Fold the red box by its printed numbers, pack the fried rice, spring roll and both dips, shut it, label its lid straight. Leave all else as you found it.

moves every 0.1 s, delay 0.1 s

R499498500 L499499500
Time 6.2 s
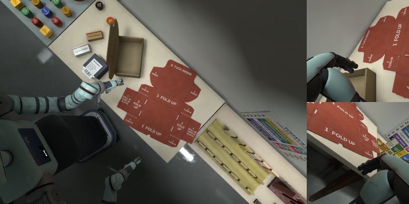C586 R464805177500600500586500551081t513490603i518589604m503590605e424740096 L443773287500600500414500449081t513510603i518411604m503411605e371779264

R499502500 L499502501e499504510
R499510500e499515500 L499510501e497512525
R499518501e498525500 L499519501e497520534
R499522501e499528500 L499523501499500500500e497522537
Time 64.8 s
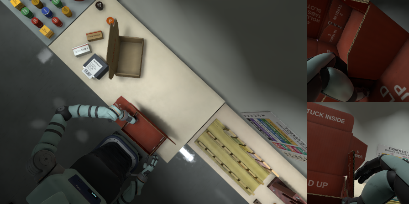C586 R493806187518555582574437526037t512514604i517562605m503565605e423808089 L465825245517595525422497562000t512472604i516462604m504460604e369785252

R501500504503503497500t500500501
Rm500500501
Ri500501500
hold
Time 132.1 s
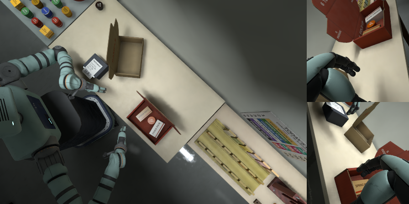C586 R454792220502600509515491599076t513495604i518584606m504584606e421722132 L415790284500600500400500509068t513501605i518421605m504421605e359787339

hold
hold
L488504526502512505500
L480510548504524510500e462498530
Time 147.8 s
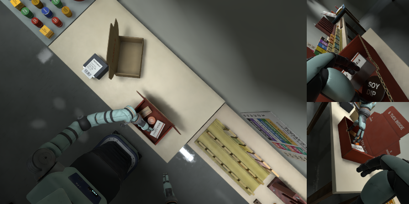C586 R513792153499600509490491599076t513495604i518584606m504584606e500751055 L484812231508599494419510557079t512507604i518418606m504413604e394793237

R499491524502488497500e519505521 L496458506501504498500t500498500m500504501
R499484545504478494500e533513544 L493458513503508496500m500505501
R499480555505474493500e535519557 L489462523504513495500t500498500m500503501
R499479558505473493500 L486466530506517494500
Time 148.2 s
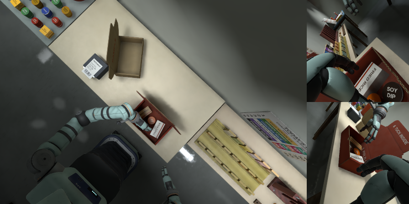C586 R514788166503599513468489594076t513495604i518584606m504584606e507753065 L482795235512599497424511564079t512507604i518416605m504415605e395786244

R498479557505473493500 L484468532507518493500
R497479556505474493500 L484469532507518493500m500501500
R496479556506475493500 L484468531507518493500e500477515
R496480556506475493500 L485469532507517493500e502476514
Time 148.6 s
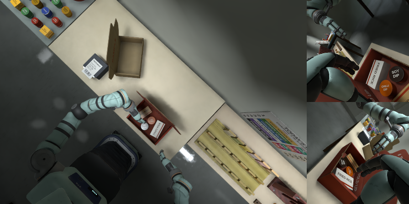C586 R514779194506597523429488569076t513495604i518584606m504584606e521760101 L475779252524597503449510586077t512505604i518416605m504416605e394773255

R496480556505475493500 L493474532506515494500e507475511
R498481555505477493500 L502481532504511495500
R507486550504484495500 L511490529502506498500
R516492543503490497500 L517498523
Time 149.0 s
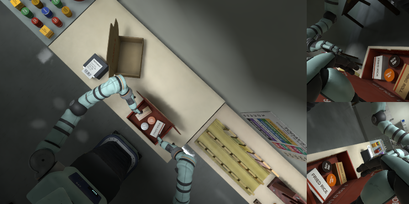C586 R515772219505595530409492541076t513495604i518584606m504584606e521755131 L476772266531595503466508594076t512505604i518416605m504416605e399762258

R522500534 L517505517
R522507525 L514511512
R514517514 L508517507
R506522505 L502519502
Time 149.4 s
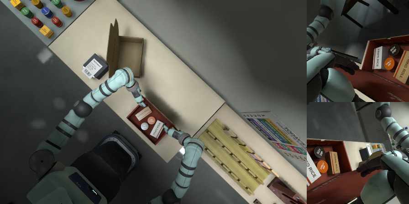C586 R523774230505595532407492537076t513495604i518584606m504584606e517751145 L482775272531595503466508594077t512505604i518416605m504416605e405757256

R502515500500501499500 L499512499
hold
R499500498
hold
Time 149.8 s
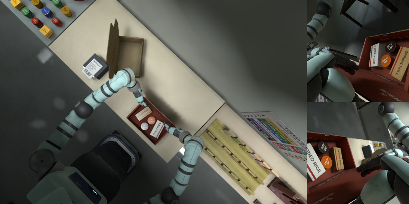C586 R524780231505595532408493538076t513495604i518584606m504584606e515754146 L483780273531595504465507593077t512505604i518416605m504416605e406759255

hold
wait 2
R500499499
hold
hold
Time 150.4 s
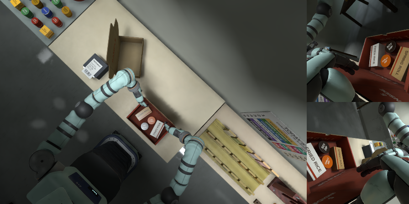C586 R524780231506595532408493538076t513495604i518584606m504584606e515754146 L483780272531595504465507593077t512505604i518416605m504416605e406759255

R497498499501504500500 L499498498501495499500
R496498499501509499500 L499498497501491498500
R495498499501511499500 L498498496501489498500
R495498499501511500500 L498498496500489499500
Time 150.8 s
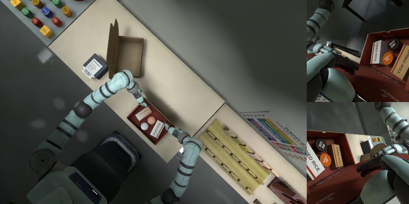C586 R524780231510594532412493548076t513495604i518584606m504584606e517756142 L483780272532594509455507589077t512505604i518416605m504416605e402764256

R494498499501512500500 L498499495500487499500
R493499498501514500500 L497499493500485499500
R492499498501514500500 L497499492500484499500m499500500
R492499498501514500500m499500500 L498499491500484499500t503498501m498499500
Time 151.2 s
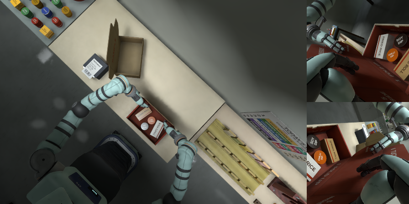C586 R521780231516594530424493564077t512494604i518584606m504583606e518759136 L482780270530594516437507577077t510506604i518416605m505417605e396770256

R491499500500514500500 L500499490500484500500e495513494
R489499501499514501500t502501501 L502498489499484500500t504497501
R488498503499514502500m498502499 L504499487498484501500t504497501m497498500
R486498505499513502500t503503501 L506499485498485501500t504497501m497497500
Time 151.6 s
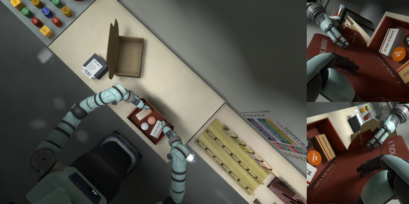C586 R517780231521595525439493579078t511492604i518584606m504582605e519759134 L482780265525595521421508560077t511506604i518416605m504418605e394775254

R484498508499510502500t504504501 L508498484498488501500t504497501
R485499509500507501500m498503500 L509498485499492501500t504497501
R490499505500504501500 L506499490499496500500m499497500
R497498500500500500500t503503501 L501499497500499500500m499497500
